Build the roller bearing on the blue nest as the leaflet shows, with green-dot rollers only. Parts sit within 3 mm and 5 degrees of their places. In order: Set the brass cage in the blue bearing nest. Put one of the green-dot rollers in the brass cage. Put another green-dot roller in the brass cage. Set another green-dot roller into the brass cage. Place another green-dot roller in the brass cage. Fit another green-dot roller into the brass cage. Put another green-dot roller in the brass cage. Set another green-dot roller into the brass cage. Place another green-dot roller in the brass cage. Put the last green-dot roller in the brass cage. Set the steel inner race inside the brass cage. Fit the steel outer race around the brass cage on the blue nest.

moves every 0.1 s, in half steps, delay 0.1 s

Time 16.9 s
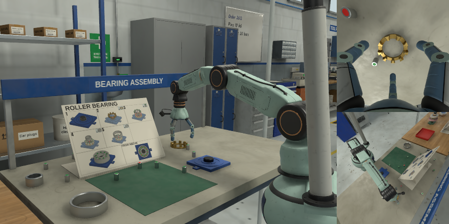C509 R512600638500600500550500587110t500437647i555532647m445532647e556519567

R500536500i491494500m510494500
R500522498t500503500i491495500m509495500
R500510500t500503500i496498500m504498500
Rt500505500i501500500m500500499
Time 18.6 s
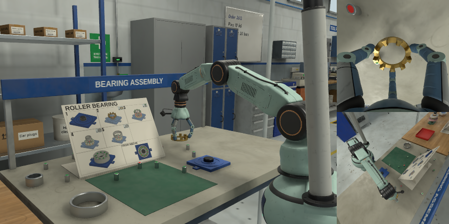C509 R513594635500600500547500588083t500448647i543523647m458523646e557512564

R536470411500488500500
R537484409498488500500
R539494409498486498500
R539498409498486498500
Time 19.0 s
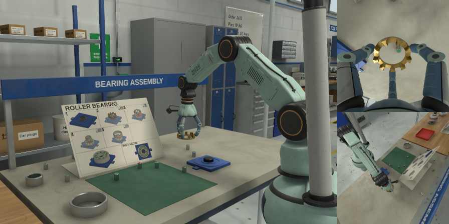C509 R523589614500600501538500593083t500448647i543523647m458523646e564485548

R539498407498486498500
R539498407498486498500
R539498407498486500500
R539500407500486500500
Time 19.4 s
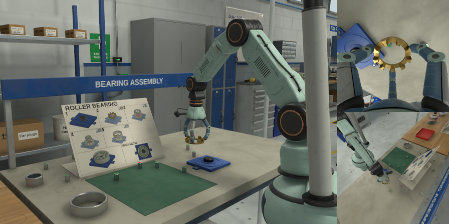C509 R530589596500600500529500596083t500448647i543523647m458523646e567475539

R539504409500486498500
R538508411498486498500
R531518426498488500500
R523528443498490500500
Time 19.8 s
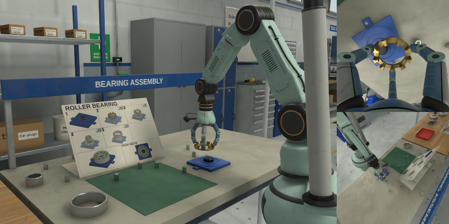C509 R539591576500600501518499598083t500448647i543523647m458523646e573466527

R514530468498490498500
R505524489498492498500
R500514498
hold
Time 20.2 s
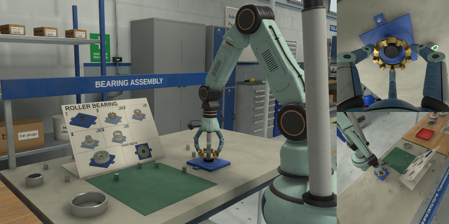C509 R542597570500600500512500599083t500448647i543523647m458523646e573465526

Ri482493497m518493497
hold
R500500500
R502506500
R504512500
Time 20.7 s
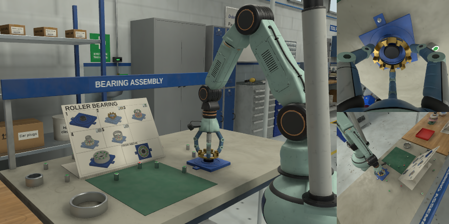C509 R542597570500600499512501599083t500448647i543524647m458523646e572466527

R504516500
R502516500
R500514498t500515498i485491497m513491497
R500514498500498500500t500497501i513506503m487506503
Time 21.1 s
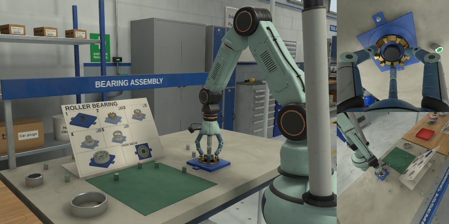C509 R542600570500600499512501599058t500456646i529518644m472518644e571467528

Ri515507503
R500500502500500500500t500493502
Rt500493501i516509502m483510502
Ri516509502m482510502
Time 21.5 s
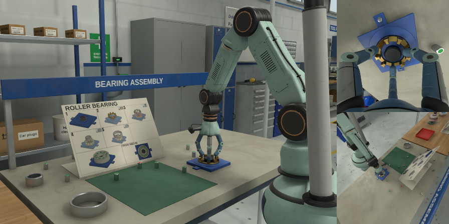C509 R542600569500600499511501599060t500455647i530518645m471517645e571467528

R500508500t500500499i514508501m485509501
Rt500502499i511506501
Rt500498500i515508501m498501500
R498498500t500495500i505503500
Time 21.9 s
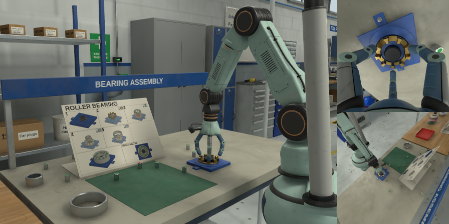C509 R542601569500600499511501599088t500452646i546527647m453527647e571467528

R500488500t500494500i499500500
R500480500i496498500
R500474500t500499500i496498500
R500480500
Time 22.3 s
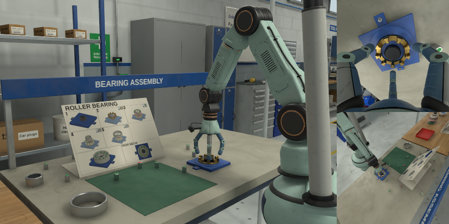C509 R542598569500600499512501599093t500446646i548528647m454527647e572466527

R500492500t500501500
hold
hold
R500494500t500502500i498499500m502499500
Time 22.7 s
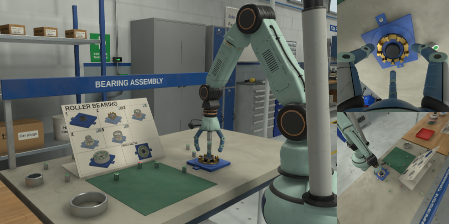C509 R542595570500600499511501599091t500447646i546527647m454527647e573465526

R500488500t500512500i490494500m510494500
R498484504507500505500i490494500m510494500
R493482511511500509500t500512500i490494500m510494500
R487488526516500512500t500512500i490494500m510494500
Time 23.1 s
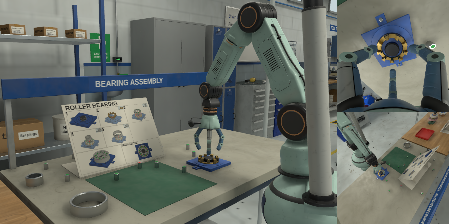C509 R542593570498600501511499599074t500456647i539523647m460523647e575464524

R479496541520500514500t500512500i490494500m511494500
R474502549520500514500t500502499i497498499m503498499
R472502552520500514500t500506499i491495498m509495498
R472502554t500501500i498499500m502499500
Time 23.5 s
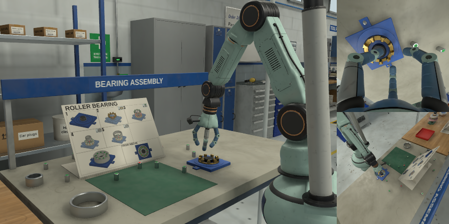C509 R536592580487598515512486598051t500467646i529517646m471517646e575464524

R472502552t500508499i492496498m508495498
R473506547495500495500t500501501i500500501m500500501
R477508541487500490500t500504499i495497499m505497499
R482512532482500486500t500498501i502501501m498501501
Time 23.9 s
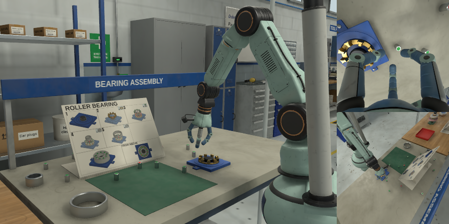C509 R531592589487598517512485598039t500472646i524514645m476514645e572467530

R487514524480500486500i502501501m498501501
R491514513482500488500
R495510507487500490500
R498506502493500493500
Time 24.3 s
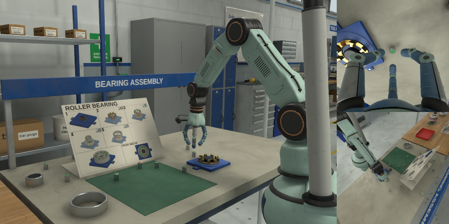C509 R528595595497600503511497599042t500471647i525515646m475514646e566475538

hold
hold
hold
R500516500500500502500t500505500i496498500m505498500
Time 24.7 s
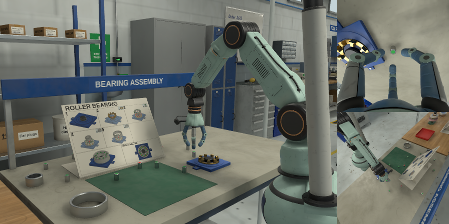C509 R528596595501600500511500599043t500471647i526515647m474515647e565477540

R502534500
R502536500t500505500i496497500m505497500
R500528500t500505500i496497500m505497500
R500518500t500505500i496497500m504497500
